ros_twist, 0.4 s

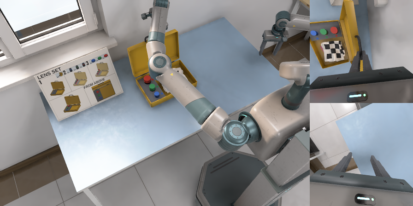R 504 -401 128, 0 0 -100, 50 87 0, 75. L 841 187 284, 27 0 -96, 96 0 27, 9. Base. Camera -238 726 1432, 49 -23 -84, -47 -88 -3

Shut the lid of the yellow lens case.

right_twist: {linear: {x: 0.000, y: 0.000, z: 0.000}, angular: {x: 0.00, y: 0.00, z: 0.00}}
right_gripper: {position: 0.075}
left_twist: {linear: {x: -0.055, y: -0.003, z: 0.009}, angular: {x: 0.00, y: 0.00, z: 0.00}}
left_gripper: {position: 0.000}
cmd_vel: {linear: {x: 0.000, y: 0.000}, angular: {z: 0.000}}
